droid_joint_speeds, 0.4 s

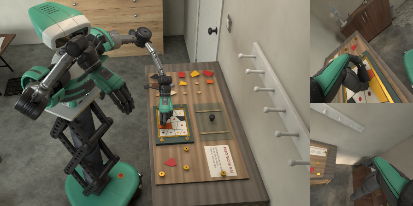R joints 125 44 -71 66 -99 104 -160, 508 -305 640, 0 0 -100, 100 0 0, 96, tips 15 -12 123, 21 106 124, 4 106 125, -13 107 122, -28 104 102. L joints 61 68 -85 109 89 -39 -28, 416 188 85, -1 0 -100, -48 87 1, 55, tips 15 -12 124, 24 -82 125, 6 -82 125, -9 -40 63, -21 -39 57. Torso joints 388. Base. Camera 1012 -924 1319, -38 65 -66, 88 47 -4

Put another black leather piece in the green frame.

[0.00, 0.00, 0.00, 0.01, 0.00, 0.00, 0.01, 0.00, 0.000, 0.000, 0.000, 0.000, 0.000, 0.000, 0.000, 0.000, 0.000, 0.000, 0.000, 0.000, 0.000, 0.000, 0.000, -0.01, -0.33, -0.08, -0.18, -0.31, 0.07, 0.32, 0.46, 0.000, 0.000, 0.000, 0.000, 0.000, 0.000, 0.000, 0.000, 0.000, 0.000, 0.000, 0.000, 0.000, 0.000, 0.000, 0.001, 0.000, 0.000, 0.000]
